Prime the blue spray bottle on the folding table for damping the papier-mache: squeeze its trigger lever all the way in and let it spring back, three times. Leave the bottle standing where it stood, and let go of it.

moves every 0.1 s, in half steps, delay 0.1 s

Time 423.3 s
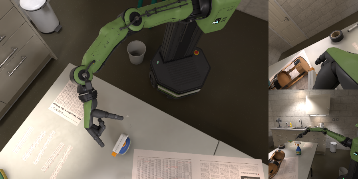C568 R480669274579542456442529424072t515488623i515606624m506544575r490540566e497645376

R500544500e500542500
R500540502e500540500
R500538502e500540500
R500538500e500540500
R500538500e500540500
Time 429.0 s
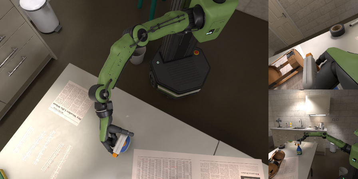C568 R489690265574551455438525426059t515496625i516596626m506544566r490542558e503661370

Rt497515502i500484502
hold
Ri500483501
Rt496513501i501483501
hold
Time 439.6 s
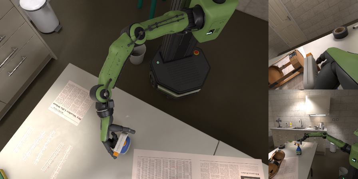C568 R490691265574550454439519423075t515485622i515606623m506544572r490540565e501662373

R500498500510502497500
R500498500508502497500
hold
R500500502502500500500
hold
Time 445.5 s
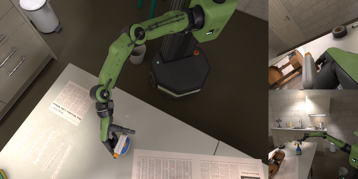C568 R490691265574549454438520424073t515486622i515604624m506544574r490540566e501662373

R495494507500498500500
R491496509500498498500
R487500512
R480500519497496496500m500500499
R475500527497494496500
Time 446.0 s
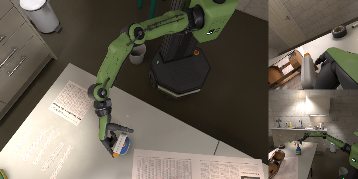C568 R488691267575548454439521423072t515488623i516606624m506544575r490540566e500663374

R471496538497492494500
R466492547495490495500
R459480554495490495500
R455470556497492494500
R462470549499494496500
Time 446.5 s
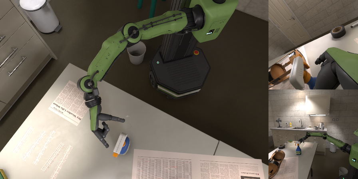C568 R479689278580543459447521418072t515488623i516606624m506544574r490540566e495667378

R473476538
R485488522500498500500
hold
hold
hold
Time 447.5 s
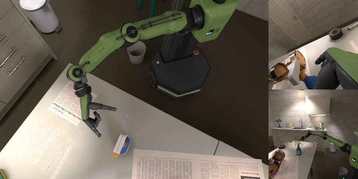C568 R473684286582542461450521416072t515488623i516606624m506544574r490540566e494669379

hold
hold
hold
hold
hold
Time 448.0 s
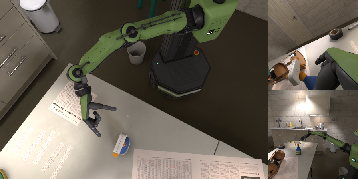C568 R473684286582542461450521416072t515488623i516606624m506544574r490540566e494669379

done
